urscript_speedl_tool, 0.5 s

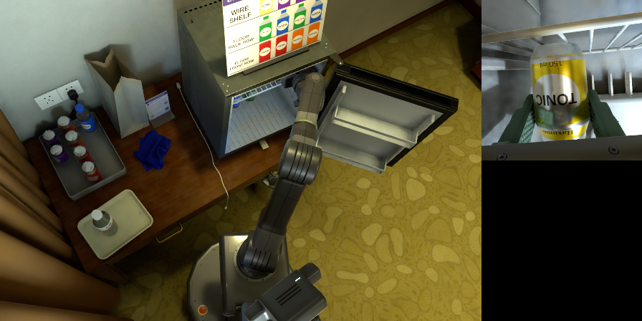R 274 1224 911, -30 29 91, -95 0 -31, 52. Base. Camera 2343, 8 92 38, 100 -9 0

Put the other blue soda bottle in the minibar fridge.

speedl(in_tool([0.000, 0.002, -0.001, 0.00, 0.00, 0.00]), a=5)
rq_move(102)
set_base([0.000, 0.000, 0.000])
